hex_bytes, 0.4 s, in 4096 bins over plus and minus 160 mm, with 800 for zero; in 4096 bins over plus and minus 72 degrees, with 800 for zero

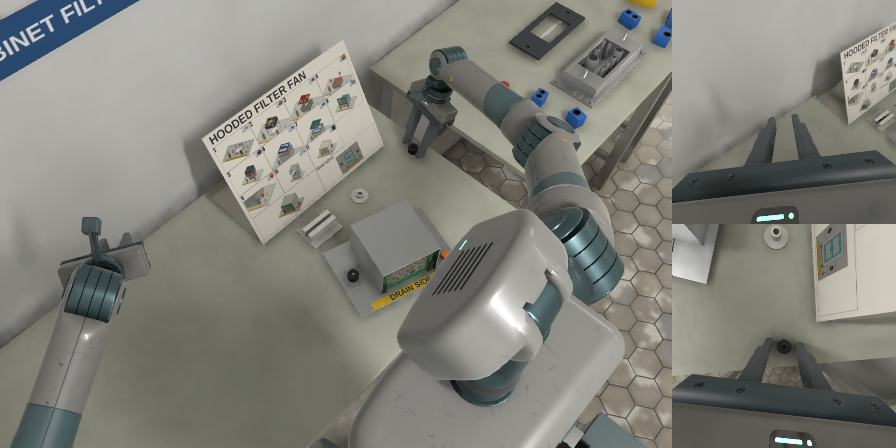R 191 1252 1013, -21 97 -13, -55 -1 84, 46. L -403 967 561, -22 67 71, 95 0 30, 30. Camera 1273, -1 85 53, 100 1 0

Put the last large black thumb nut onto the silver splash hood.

8058077FA803803800E24800800800800800800C40
